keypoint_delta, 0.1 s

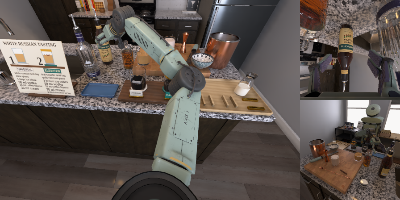R -242 244 717, -57 57 60, -72 1 -69, 98. Base. Head 5 45. Camera 429, 0 71 71, 100 0 0

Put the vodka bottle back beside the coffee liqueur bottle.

R511484456490505494498503486 B500500500
